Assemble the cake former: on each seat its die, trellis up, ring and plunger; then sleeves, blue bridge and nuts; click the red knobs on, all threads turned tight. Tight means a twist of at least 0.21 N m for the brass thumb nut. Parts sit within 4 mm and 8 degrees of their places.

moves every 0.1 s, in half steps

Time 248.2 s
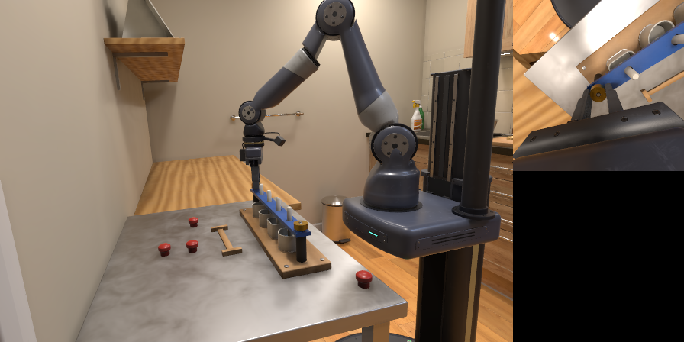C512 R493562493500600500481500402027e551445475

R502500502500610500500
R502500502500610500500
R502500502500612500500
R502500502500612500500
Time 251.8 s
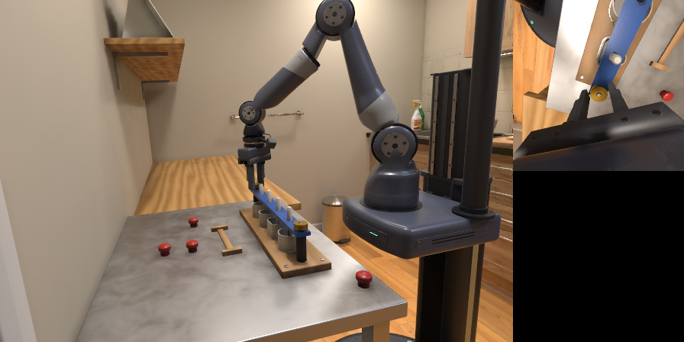C512 R493562493500600500447500415037e551445475

R500500500500388500500
R502500500500386500500
R500500500500390500500
R500498502500388500500
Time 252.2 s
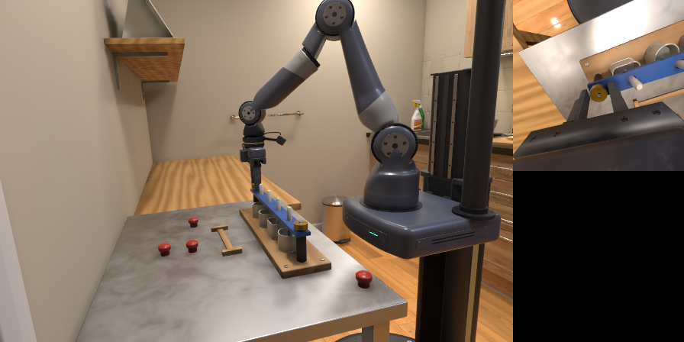C512 R493562493500600500520500402037e551445475

R502500502500390500500
R502500500502390500500
R500500500502386500500
R500498500500390500500
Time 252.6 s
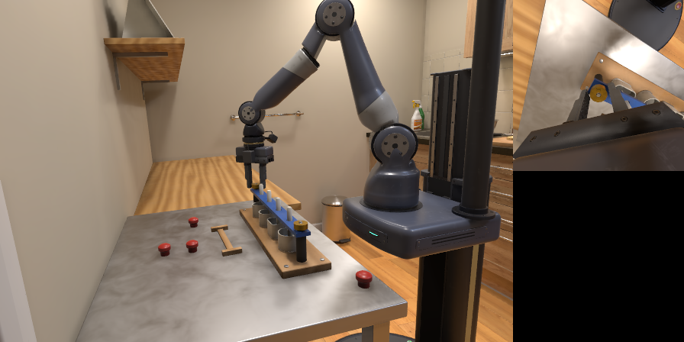C512 R493562493500600500591500459037e551445475

R502498500500390500500
R502500500500390500500
R500500500500388500500
R500500502500388500500
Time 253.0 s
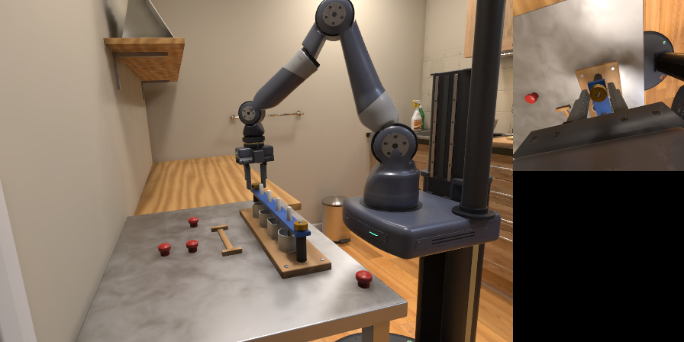C512 R493562493500600500595500531037e551445475

R500498502500414500500
R502498500500460500500
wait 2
R500500500500500500500
hold
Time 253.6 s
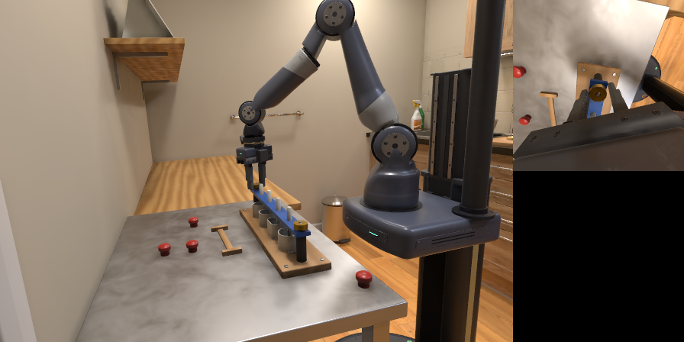C512 R493562493500600500576500565037e551445475

hold
R500500502500500500478
hold
hold
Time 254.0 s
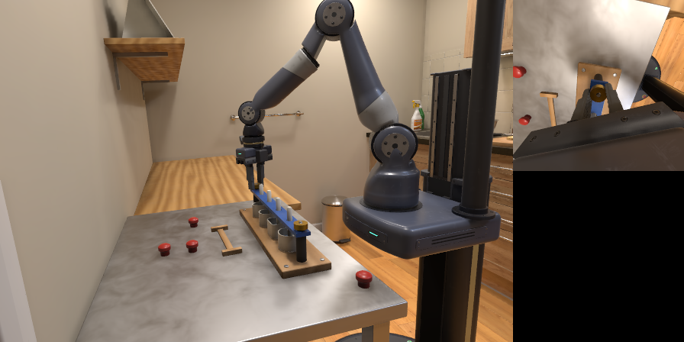C512 R493562493500600500576500565027e551445475

hold
hold
hold
R502498500500526500500
R502498500500570500500
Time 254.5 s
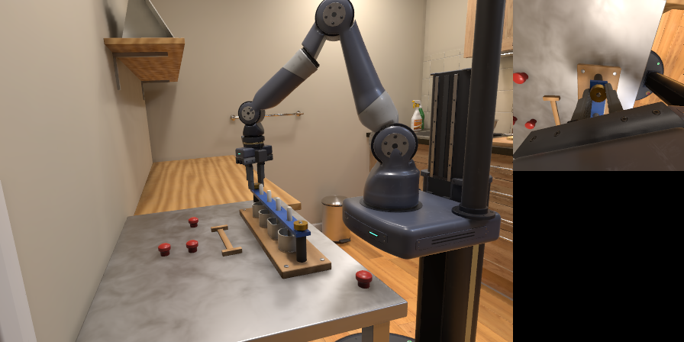C512 R493562493500600500581500559027e551445475

R502498500500600500500
R502500500500610500500
R502500500500612500500
R502500500500610500500
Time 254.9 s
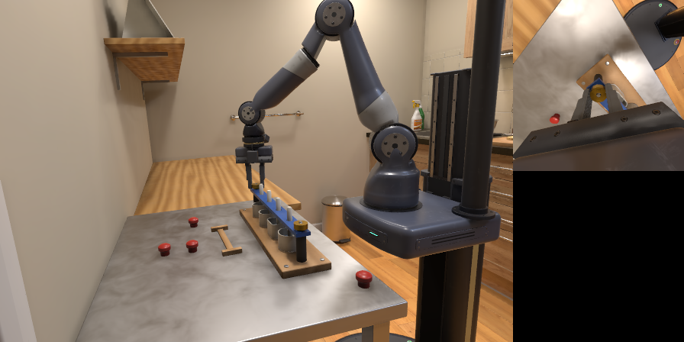C512 R493562493501600500596500474027e551445475

R502500500500614500500
R502498500500612500500
R500498500500612500500
R500498500500610500500
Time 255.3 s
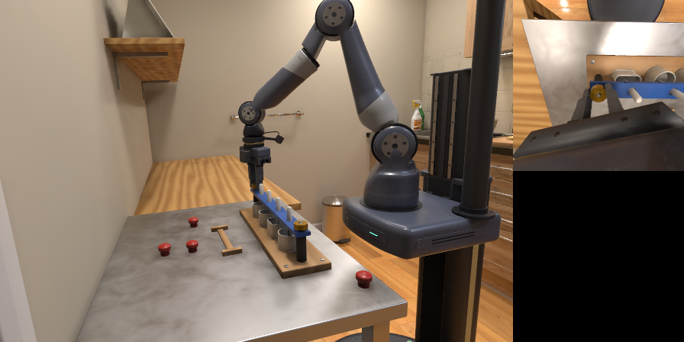C512 R493562493500600500544500410027e551445475

R500498500500612500500
R500498500500612500500
R500498502500614500500
R500498502500614500500
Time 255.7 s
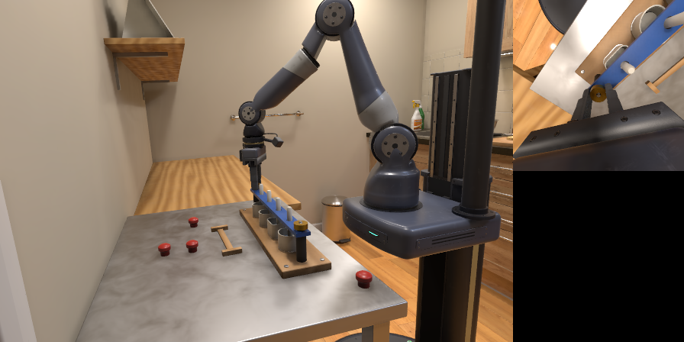C512 R493562493500600500462500408027e551445475

R500500502500612500500
R500500502500610500500
R500500502500610500500
R500500502500612500500
